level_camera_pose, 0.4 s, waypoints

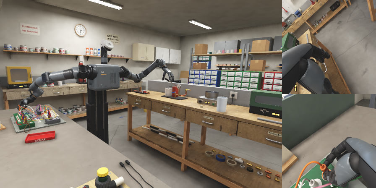R -1122 418 1474, 3 67 -74, -95 25 19, 0, tips 15 35 123, 25 58 125, 6 45 64, -14 43 57. L 298 145 1833, 0 100 0, -68 0 74, 96, tips 17 13 122, 29 -106 123, 6 -107 125, -18 -107 121. Base. Camera 503, 0 17 99, 100 -2 0
R220604619503567426405525519000t500500500i500500500m500500500r500500500 L575536708500600500432500574096t500500500i500500500m500500500r500500500 B500500500

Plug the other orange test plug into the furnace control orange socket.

R220606617504566425406527519000t503508498i499492497r500499501
